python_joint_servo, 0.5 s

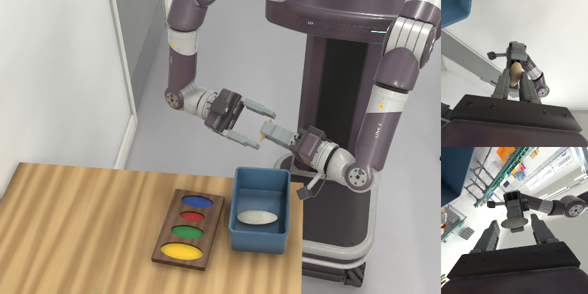R joints 29 57 38 76 -98 -92 39, 460 -156 226, 36 93 2, -81 30 51, 67. L joints -14 82 10 53 -97 -94 -25, 464 -138 227, -38 -93 -1, 46 -19 87, 24. Torso joints 806. Camera 1338 -10 1103, -66 -18 -72, -24 97 -2
right.servo_j([0.503, 0.994, 0.671, 1.328, -1.704, -1.610, 0.677])
right.gripper.move(0.067)
left.servo_j([-0.240, 1.432, 0.168, 0.924, -1.695, -1.648, -0.440])
left.gripper.move(0.024)
torso.move(0.806)

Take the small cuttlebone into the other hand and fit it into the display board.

right.servo_j([0.502, 0.996, 0.670, 1.327, -1.703, -1.611, 0.680])
right.gripper.move(0.059)
left.gripper.move(0.021)
